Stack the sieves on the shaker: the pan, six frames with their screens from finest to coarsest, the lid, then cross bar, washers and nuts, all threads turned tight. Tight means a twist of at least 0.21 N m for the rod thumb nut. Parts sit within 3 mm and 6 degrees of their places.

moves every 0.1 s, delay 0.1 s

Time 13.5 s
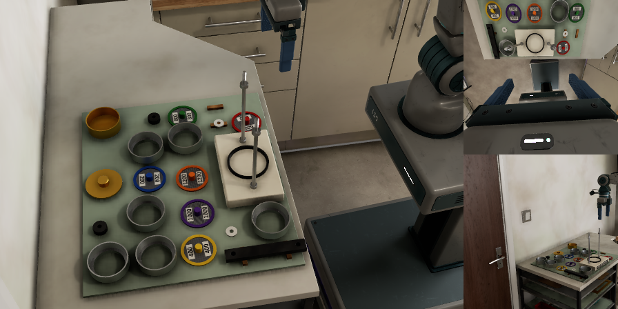C551 R523684466500600500474500597110e606627495

hold
R500497500
R500490500e500491500
R500482500e500482500
R500475500e500477500
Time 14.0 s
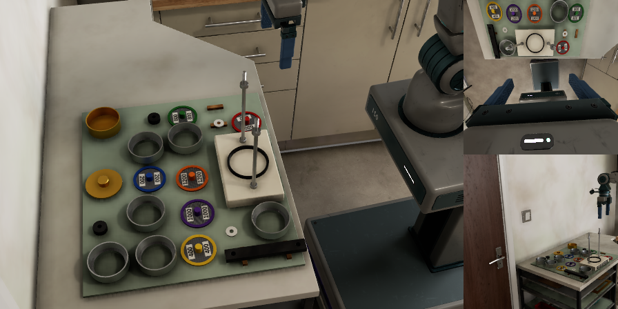C551 R523680466500600500474500597110e606624495

R500474500e500478500
R500476500e500478500
R500480500e500478500
R500485500e500478500
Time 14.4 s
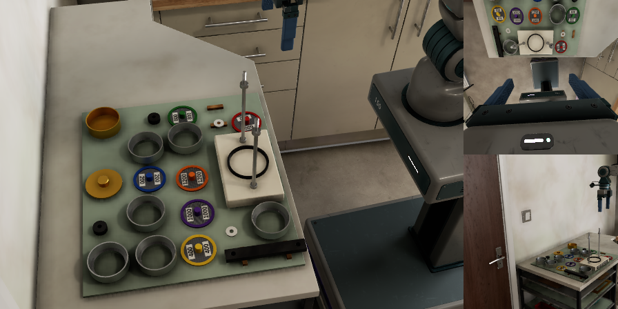C551 R522671466500600500474500597110e606617495

hold
hold
hold
hold
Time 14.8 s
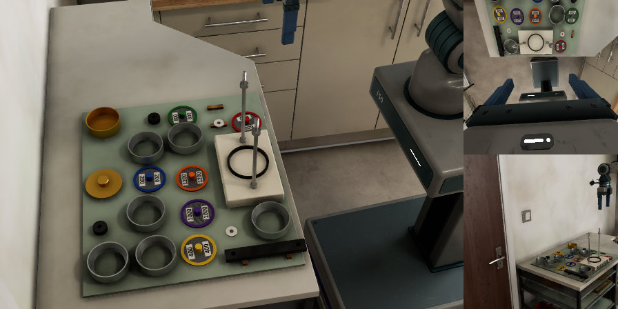C551 R522668466500600500474500597110e606611495

hold
B501500500
B510500498
B524500495
B540500492
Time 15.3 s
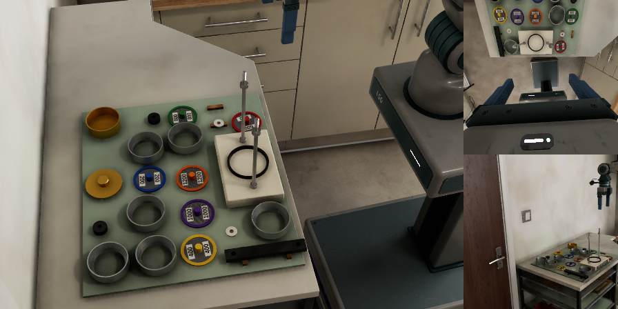C551 R521668466499600500474500597110e602611494

B551499489
B557499488
B556499489
B550500492
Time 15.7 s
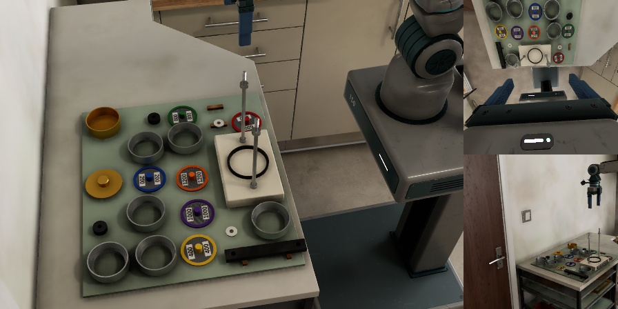C551 R501668464500600500477500597110e586611491

B539500493
B524500495
hold
hold
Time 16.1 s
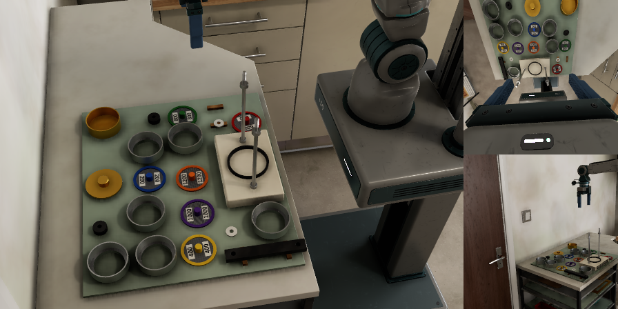C551 R483668463500600500479500598110e568611488

hold
hold
hold
hold
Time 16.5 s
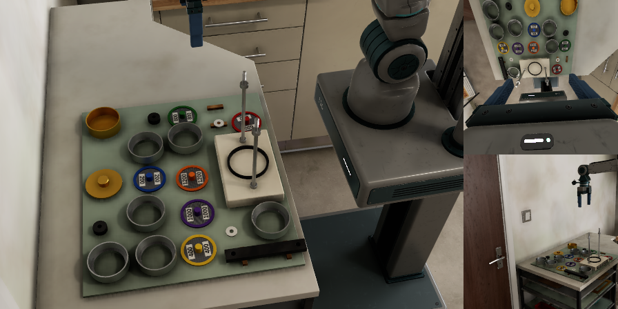C551 R484668463500600500479500598110e569611488

hold
hold
R499492501
R497486502
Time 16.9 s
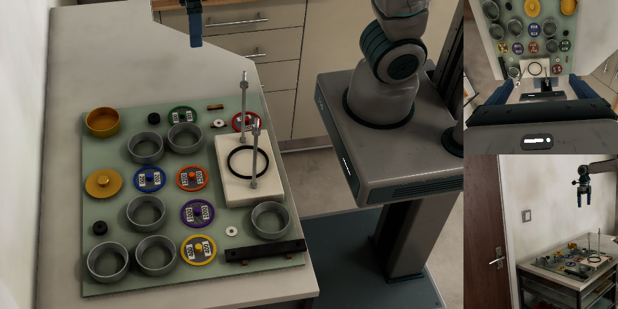C551 R484668463500600500479500598110e569611488

R490497505
R481516509500499500500
R474533512500495500500
R471542514500491500500
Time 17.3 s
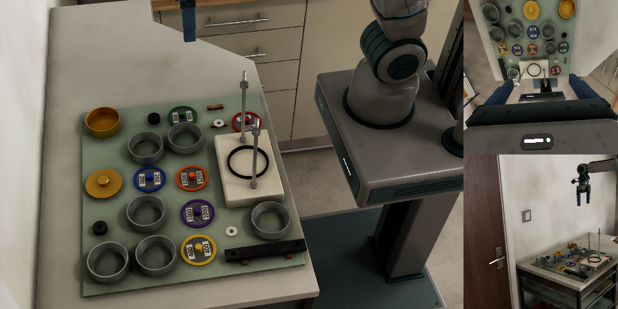C551 R479669465500600500478500598110e563612487

R470546515500487500500
R469547515500485500486
R469548516500484500500
R470547515500483500500
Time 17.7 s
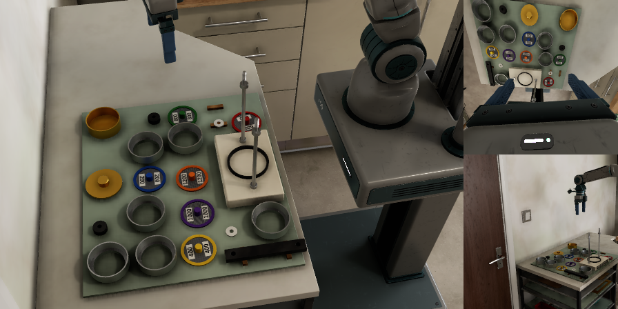C551 R466689471500600500460500591096e549617487

R470547515500482501500
R469547515500481501500
R469547515500481501500
R469547515500481501500
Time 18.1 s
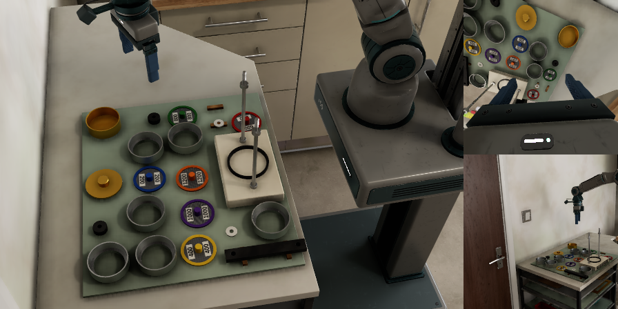C551 R455706477500600500440500580096e538623488

R470547515500481501500
R470546515500482500500
R469547514500484500500
R469547515500485501500
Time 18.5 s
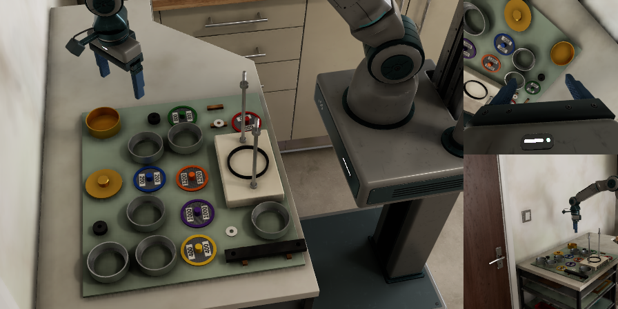C551 R442726483501600500420500560096e523634491

R470546514500487501500
R472543514500489501500
R477535511
R484524508500498501500
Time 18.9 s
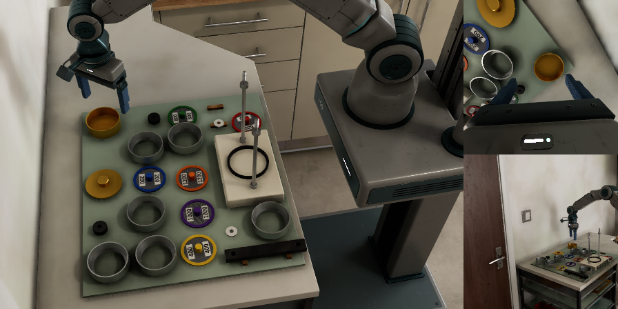C551 R428748489500600500409500542096e506653495

R492511504
hold
R500500500
hold
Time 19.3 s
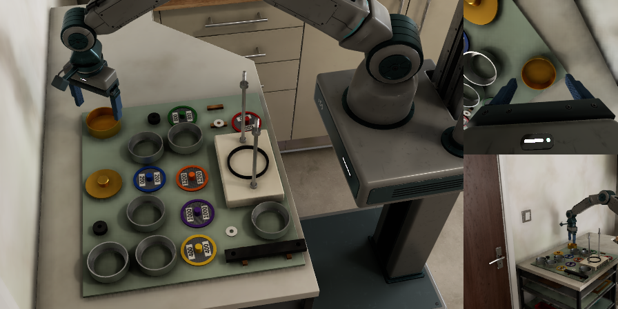C551 R425752490500600500409500542096e504656496

R500501500
R502510499
R503521498
R503525498
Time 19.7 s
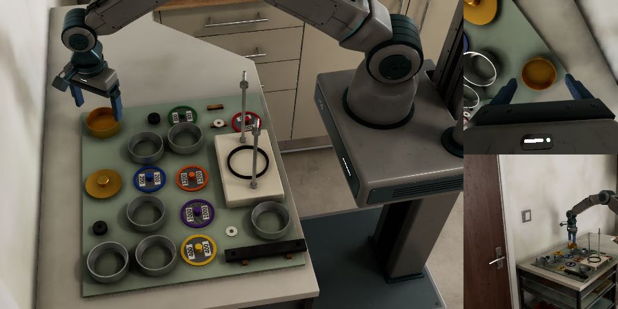C551 R425755490500600500409500542096e504657495

R501521499
R500512500
R500504500
hold
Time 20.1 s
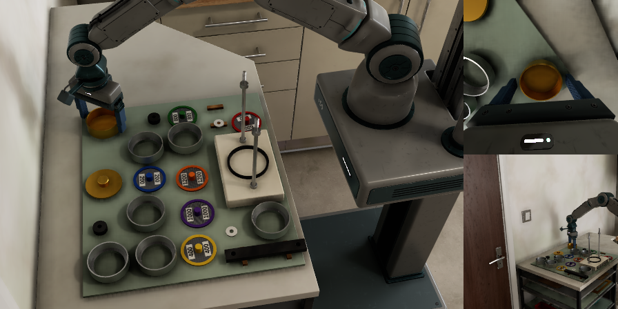C551 R426762490500600500409500542096e502660495

R500500500499500500460
R500500500499500500460
R500500501500500500460
R500500500500500500490
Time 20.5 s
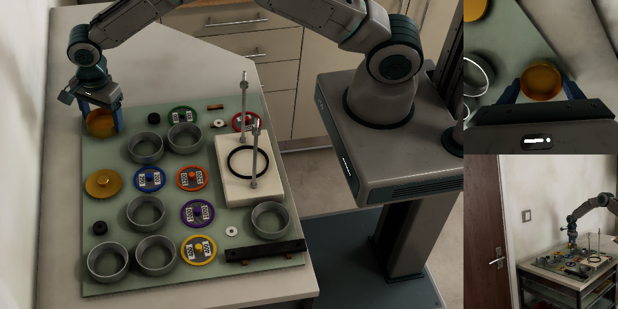C551 R426762490500600500409500542079e502660496

R500500500500500500490
R500500500500500500490
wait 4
R501488500
R504477498
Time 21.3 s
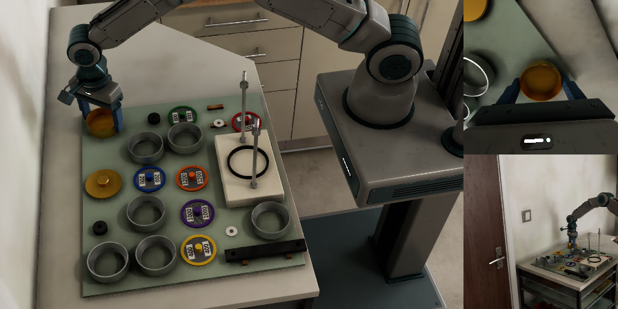C551 R426762490500600500409500542079e502660496

R515469492
R528470484
R539472478
R546476474
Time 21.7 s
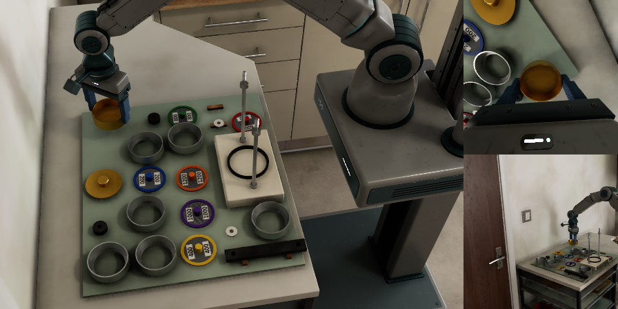C551 R436749484499600500409499542079e512645494

R548480473
R549481473
R549481473
R549481473
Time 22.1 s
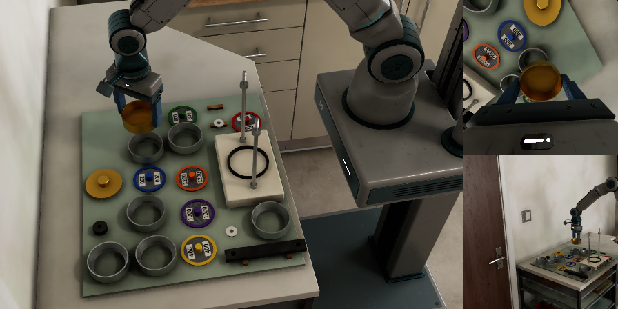C551 R456741474499600500409499542079e527630489

R549481472
R548481473
R548481473
R549481474
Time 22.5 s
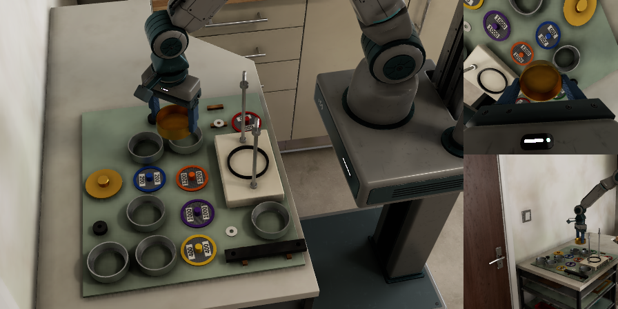C551 R477733463499600500409499542079e543620486

R549479477
R549476482501500499500
R547473490
R544473496
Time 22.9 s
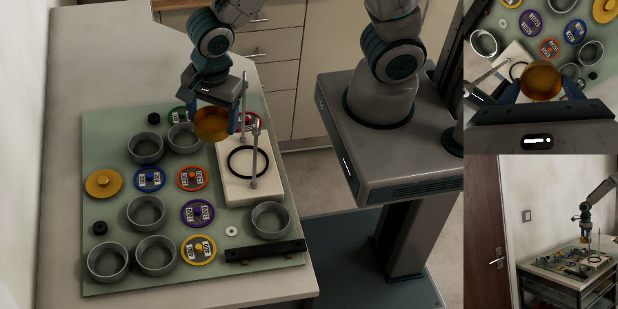C551 R498723455499600500409499542079e563613486

R537484501
R529501504
R518524503
R509542501
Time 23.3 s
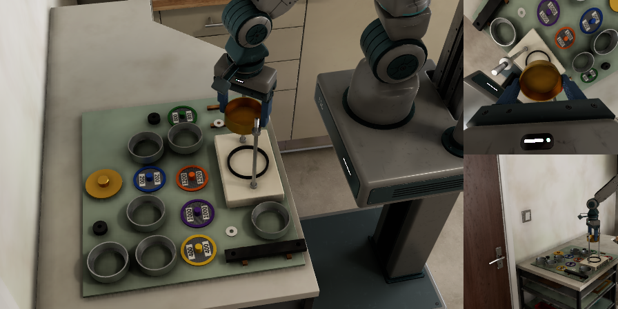C551 R510721456500600500409500542079e574610487

R503552501
R501552500
R501542500
R501529500
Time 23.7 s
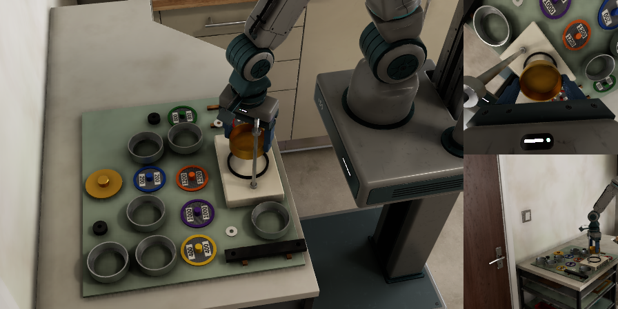C551 R511744456501600500409500542079e557615483

R500514500
hold
R500500501
hold
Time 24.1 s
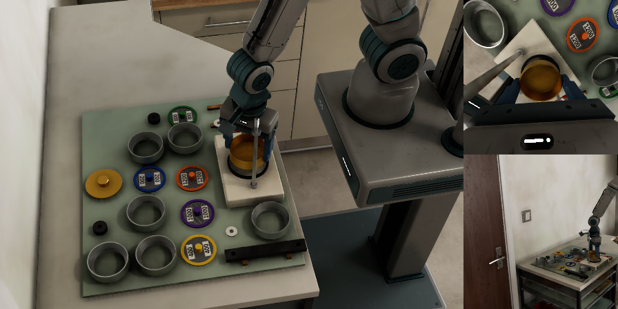C551 R511748456500600500409500542079e553616482

R500501500
R500508500
R501515500
R501515500
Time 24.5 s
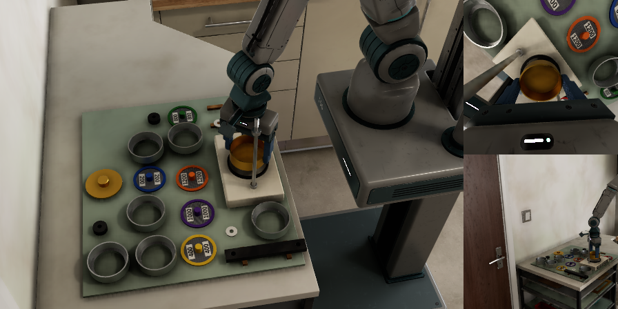C551 R511751457500600500409500542079e550617481

R500511500
R500505500
hold
hold
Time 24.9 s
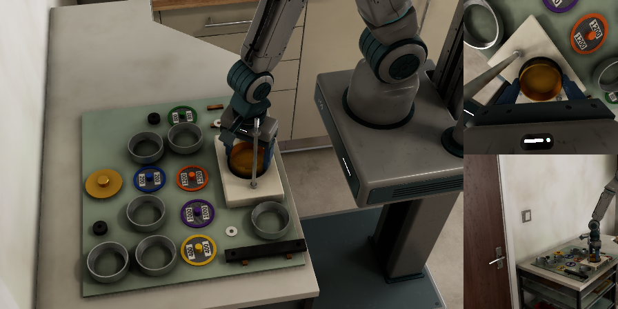C551 R512754456500600500409500542079e548618480

hold
R500500500499500500519
hold
hold
hold
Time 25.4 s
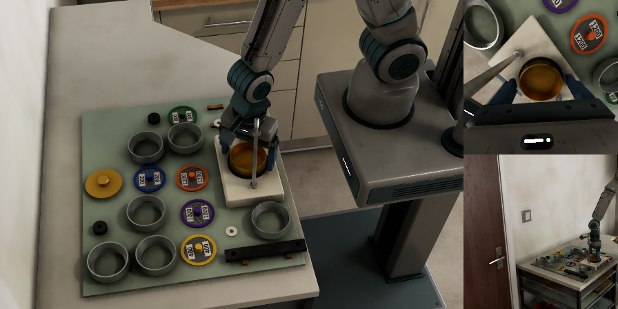C551 R512754456500600500409500542098e548618480

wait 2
R500488501
R500475501
R500461500
R500452500
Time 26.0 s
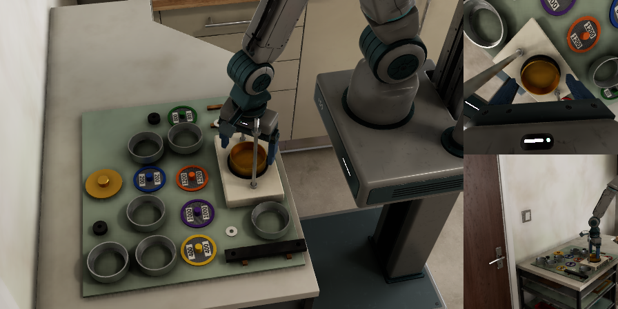C551 R512747457500600500409500542098e552616482

R500445500
R501443500
R502443497
R502446492501500500497
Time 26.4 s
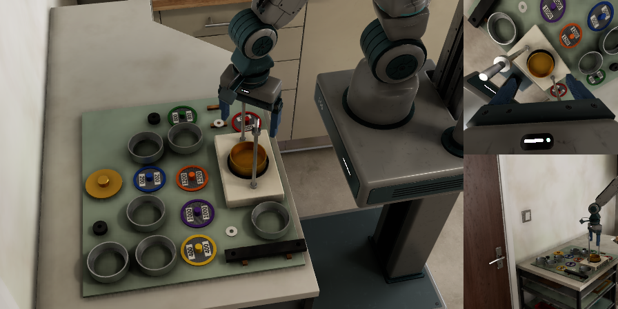C551 R512721456500600499409500542098e576610488

R505455481501500500497
R509467469
R513484457
R515498449
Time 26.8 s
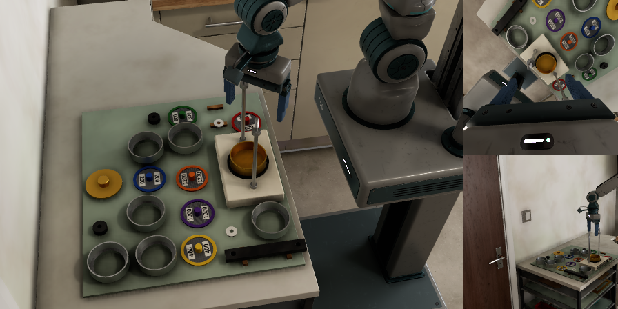C551 R515707444499600500409499542095e582610488

R515512448
R514522452
R512536463
R508546473
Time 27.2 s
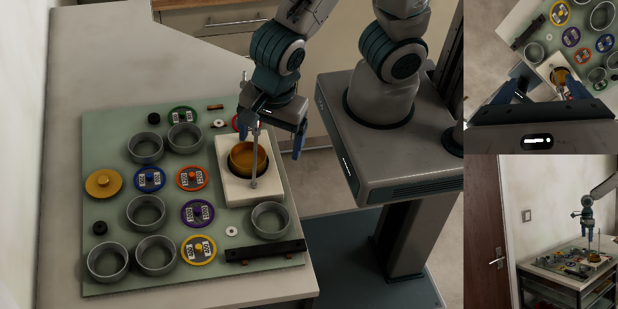C551 R522716425500600501409499542095e571611482

R504553486
R501556495
R500556500
R500553501
